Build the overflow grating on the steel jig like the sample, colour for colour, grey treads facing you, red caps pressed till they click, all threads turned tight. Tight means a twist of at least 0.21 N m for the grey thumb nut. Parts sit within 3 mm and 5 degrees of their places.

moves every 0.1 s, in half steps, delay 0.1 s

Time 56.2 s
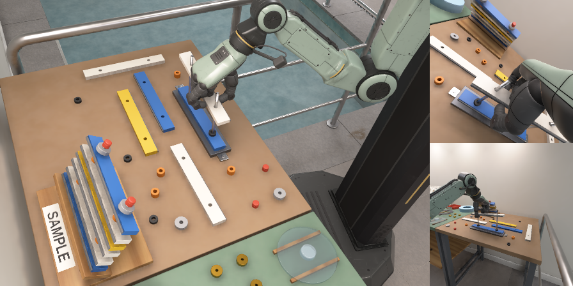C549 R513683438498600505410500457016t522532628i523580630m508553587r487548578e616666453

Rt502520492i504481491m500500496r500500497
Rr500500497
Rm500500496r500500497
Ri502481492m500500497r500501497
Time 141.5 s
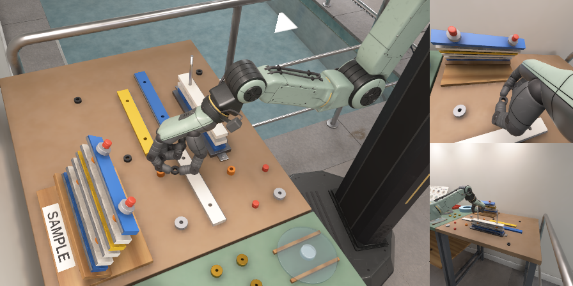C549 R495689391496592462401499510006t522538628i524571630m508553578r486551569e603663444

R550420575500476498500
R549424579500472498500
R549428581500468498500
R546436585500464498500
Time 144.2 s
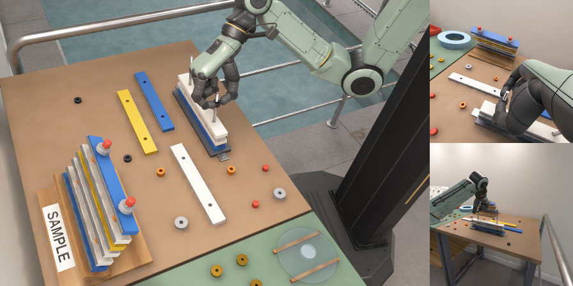C549 R516679430517593466410500456005t522538628i524571630m508553578r486551569e608665456

R502556500t501503499i501496499
R500546500
R502530502
R502516502t500504500
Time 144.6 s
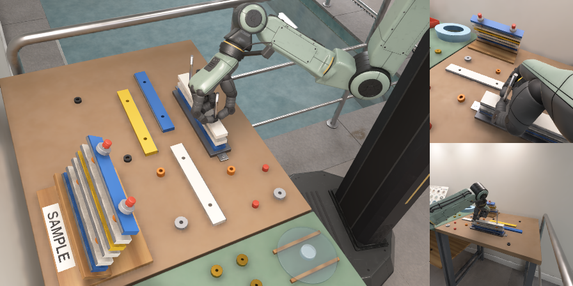C549 R516690429517593466410500456004t523539628i525570631m508553578r486551569e613665455

Rt500503500
hold
hold
Ri500497499
Rt500501500i500499500
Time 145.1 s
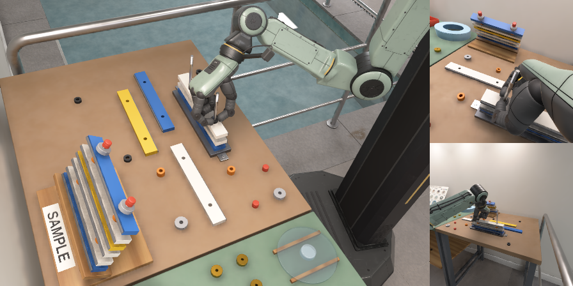C549 R516691430516593466410500456003t523539628i525571631m508553578r486551569e614665455

Rt500499500i500501500
R500500502
R498492502t500498500i500501500
R495482505500502500500i500501500
R482468519500506500500t500497500i500503500
R467458534500512500500t500493502i499508500m500499505r500499504
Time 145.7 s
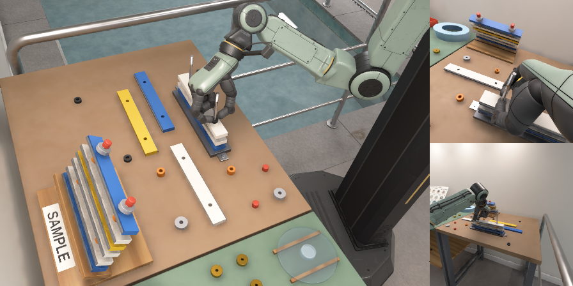C549 R516689431516593466409500458006t523538628i525572631m508553578r486551569e613665455

R443460548502518500500t499493502i498509500m500500507r500499506
R420466553502526500500t499496500m500500507r500498508
R405478548502532500500m500500506r500499506
R394490540504536501500m500500504
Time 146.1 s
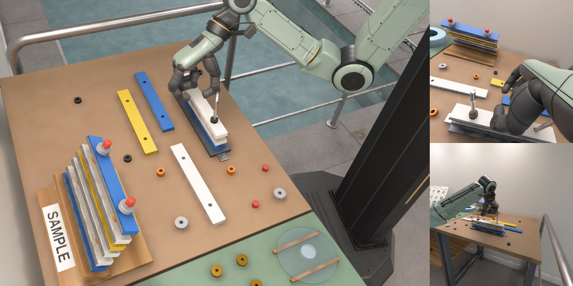C549 R501680441510593464404500473017t522531629i523581631m508552586r487549577e602663458

R390500529504540501500m500500503r500500502
R388508520504542501500
R387516516502542502500
R387522514501544504500
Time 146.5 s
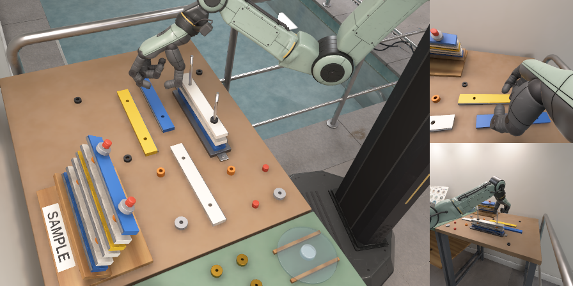C549 R479681447502593464400502498017t522531628i523582631m508552589r487548579e588659459

R389528514502544502500
R391530517502544502500
R396530520501544504500
R405530524501542504500
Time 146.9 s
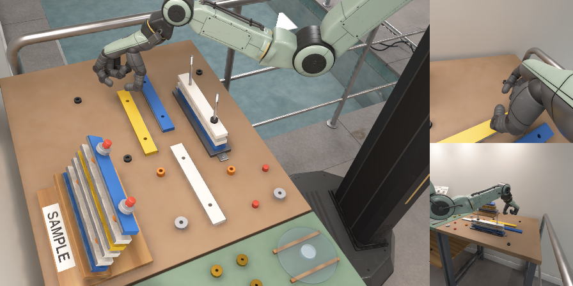C549 R451687451489593466406502534017t522531628i523582631m508552589r487548579e573652458

R418528524501536504500
R427526526501532504500
R436526526501530504500
R449520522502524502500
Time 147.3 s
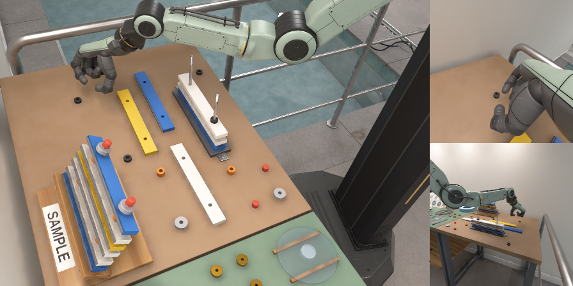C549 R433693457480593469418501557017t522531628i523582631m508552589r487548579e559642457

R464514517502518502500
R482508511
hold
hold
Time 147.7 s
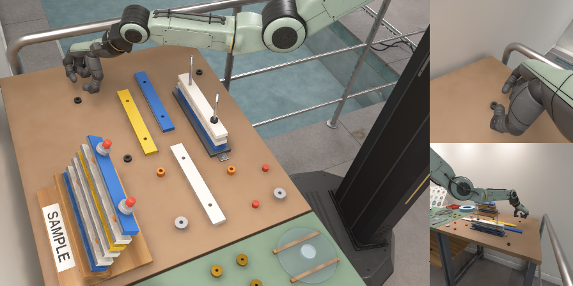C549 R426696461476593471424501565017t522531628i523582631m508552589r487548579e551635457

hold
hold
hold
R500506500
R500518500e500516500
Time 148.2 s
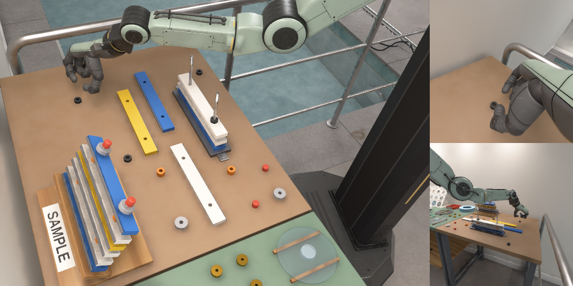C549 R426696461476593472424500565017t522531628i523582631m508552589r487548579e551635456

R500530500e500534500
R500536500e500540500
R498528500e500532500
hold
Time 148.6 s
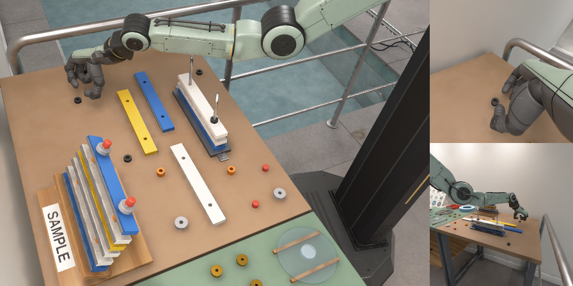C549 R426702461476593472424500565017t522531628i523582631m508552589r487548579e551641456

hold
hold
hold
R500502500
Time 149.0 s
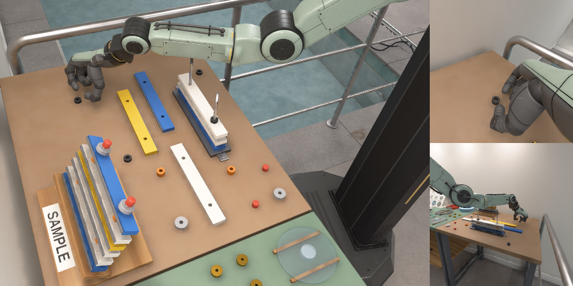C549 R426703461475593472424500565017t522531628i523582631m508552589r487548579e551643456

R498502500
R492506498
R487512495498502500500
R485522493
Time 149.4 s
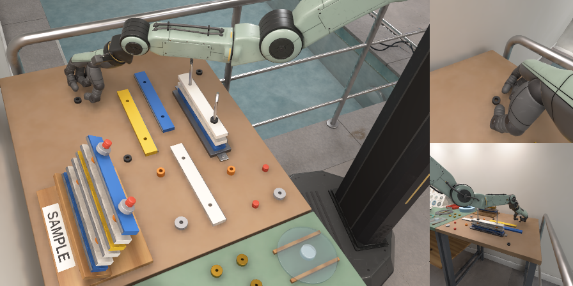C549 R426704461476593472424500565017t522531628i523582631m508552589r487548579e550641456

R485528493
R491524496
R496516499
hold
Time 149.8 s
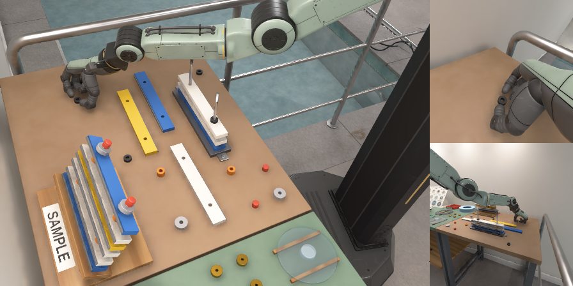C549 R422709459476593471425501566017t522531628i523582631m508552589r487548579e545635456

R502508500
hold
Rt500500501
Rt500501501i500499501
Rt500504501i500496501
Rt500505500i501495500
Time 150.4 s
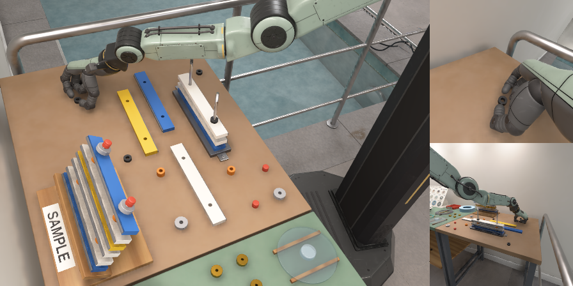C549 R422709459475593471425500566016t522531629i523580630m508552589r487548579e544635456

Ri501495500
Ri501495500
Ri500495500
Rt499502500i500495500
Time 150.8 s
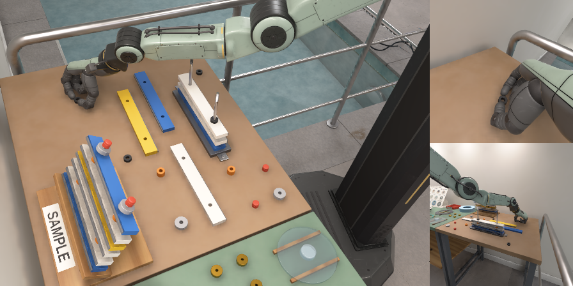C549 R422709459475593471425501566008t523536628i524574630m508552589r487548579e544635456

Rt499503500i500495500
Rt499500500i500499500
Rt500502500i500498499m500500498r500500498
Rt500502499m500500496r500500496
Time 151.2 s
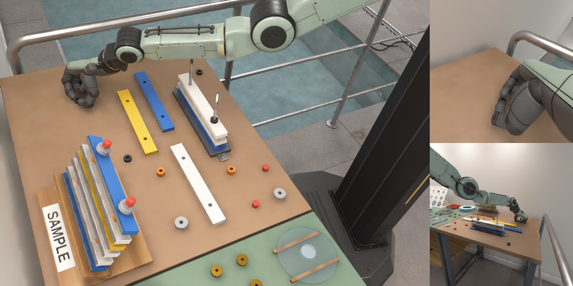C549 R422709459475593471425500566006t523537628i524571631m508552589r487548579e544635456

Rt500503500i501497499
Rm500500496r500500496
Rt500503500i501496499m500500496r500500497
Rm500500496r500500497
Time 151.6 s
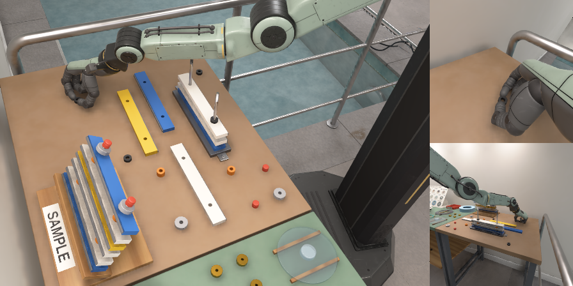C549 R422709459475593471425500566005t523537628i525571630m508552584r487548574e544635456

Rm500500496r500501497
R502500498e504498501
R502488498t500503499m500501497r500501498e504486501
R502470500i500497498r500501498e502472500
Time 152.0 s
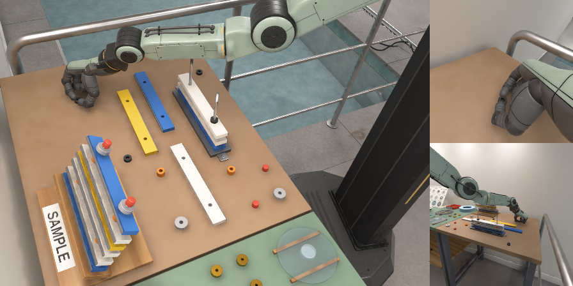C549 R422709459476593471425501566005t523537629i525571631m508553580r487549571e545634456

R500452500t500502499i500498499m500501500r500501500e504464501
R502450500m500500502r500500501e504464501
R502454500m500499503r500500502e504464501
R500458500e502460500
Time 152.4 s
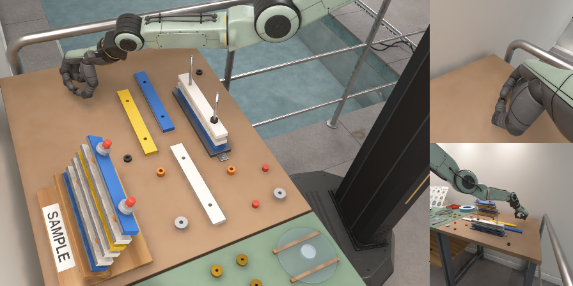C549 R422700459475593471425500566006t522537628i524571631m508554579r487550571e545628456

R500462500e498456500
R500460500e498456500
R500458500e500458500
R500458500e500460500
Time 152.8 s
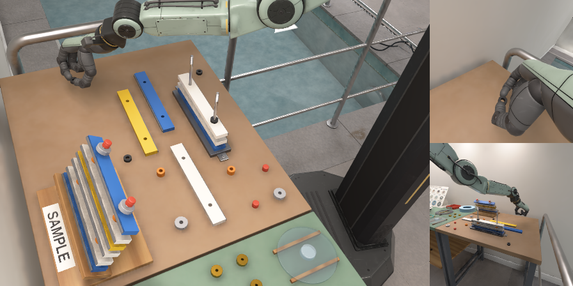C549 R422690459476593471425501566005t522537628i524571631m508552581r487550572e545619456

R500462500e500460500
R500464500e500460500
R500470500e498456500
R500482500e496464501
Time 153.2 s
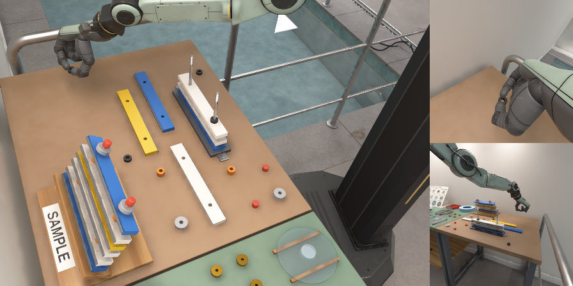C549 R422682459476593471425501566005t522537628i524571631m508552581r487550572e545610456

hold
hold
hold
hold
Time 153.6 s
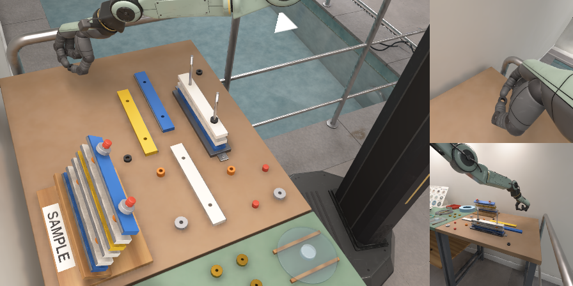C549 R423680459476593471425501566005t522537628i524571631m508552581r487550572e545605456

hold
R516494501500492500500
R532488502500484500500
R546484505500480500500
R552478506500476500500
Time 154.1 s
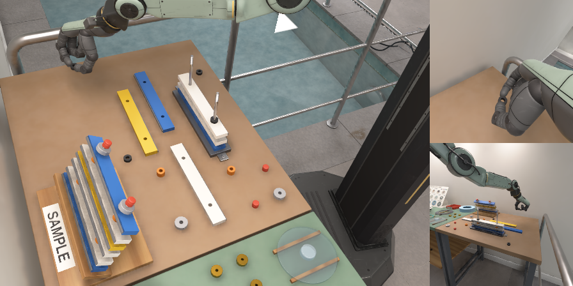C549 R426679460477593470421500562005t522537628i524571631m508552581r487550572e550611457

R556478505500474500500t501502500m500500501r500499501
R562474506500470500500t501502499m500501500
R572468506500464498500t501504499i500496498m500501499r500500499
R584462509500458498500i501495498m500501498r500501498
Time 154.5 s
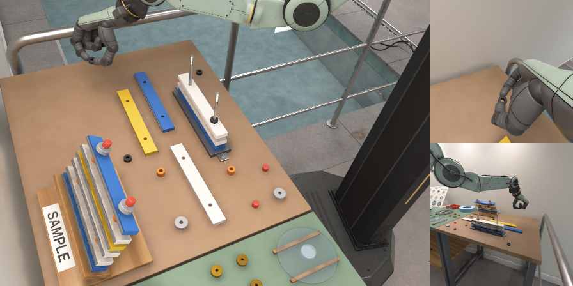C549 R438674461483593467411499546006t523537629i524571631m508553582r487549573e563623460

R594458511498454498500m500500498
R600456510498452498500m500500498r500501498
R602460508498452498500m500500498
R605470507498452498500
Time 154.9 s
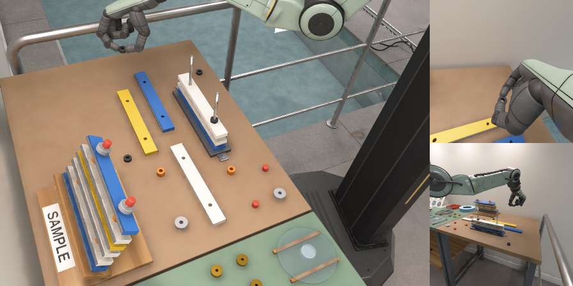C549 R459665463494593465401499515006t523537629i525570631m508553579r487551570e575630464

R607482505498452498500
R607492503496452497500
R606502503496454497500
R596512501497460495500
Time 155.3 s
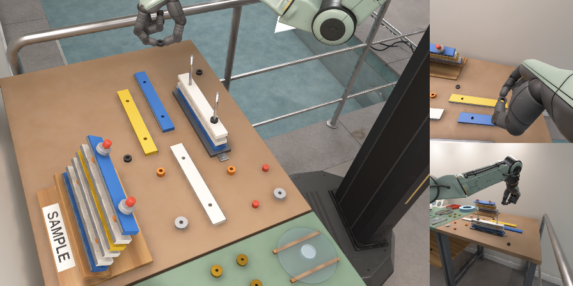C549 R482660464506593465402499480006t523537629i525570631m508553578r486551569e585635467

R571520500497470495500
R547520499498478498500
R523518498
R508514500i500497499
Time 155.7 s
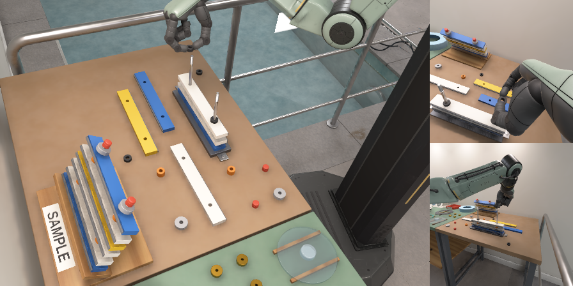C549 R499664464514593466409499458006t523537629i525570631m508553578r486551569e592637468

Rt501503499m500500502r500499501
R500502500500498498500m500499503r500499502
Rr500499503
Rt500503499m500500502
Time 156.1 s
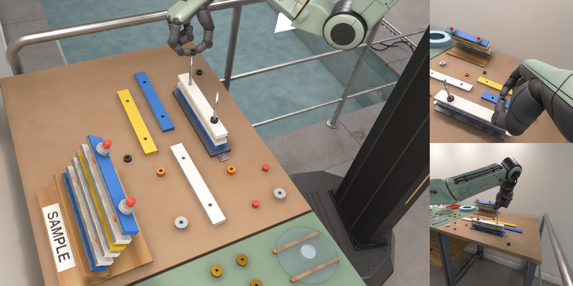C549 R500665464516593467410500456006t523537629i524570631m508553580r487550570e592637468

hold
R500498500
hold
hold
